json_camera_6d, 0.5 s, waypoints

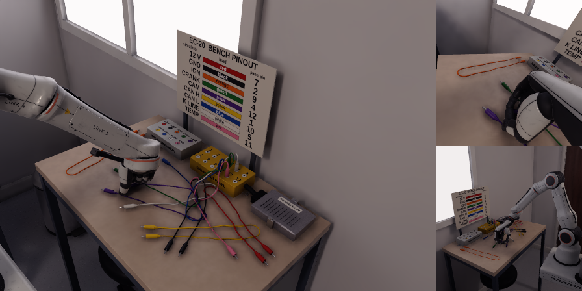R -299 134 1145, -37 76 54, 3 -56 82, 0, tips 24 57 155, 27 74 157, 9 61 100, -13 57 89, -30 56 80. Base. Camera 778, 6 -82 -57
{"arm": {"position": [-0.299, 0.134, 1.145], "rotation": [-0.929, -0.321, -0.181, 0.034, -0.565, 0.825], "gripper": 0.000, "thumb": [0.024, 0.057, 0.155], "index": [0.027, 0.074, 0.157], "middle": [0.009, 0.061, 0.100], "ring": [-0.013, 0.057, 0.089], "little": [-0.030, 0.056, 0.080]}, "base": [0.000, 0.000, 0.000]}

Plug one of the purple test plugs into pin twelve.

{"arm": {"position": [-0.300, 0.134, 1.146], "rotation": [-0.929, -0.323, -0.183, 0.033, -0.562, 0.826], "gripper": 0.003, "thumb": [0.025, 0.048, 0.155], "index": [0.026, 0.085, 0.157], "middle": [0.009, 0.062, 0.103], "ring": [-0.014, 0.057, 0.092], "little": [-0.030, 0.056, 0.083]}, "base": [0.000, 0.000, 0.000]}
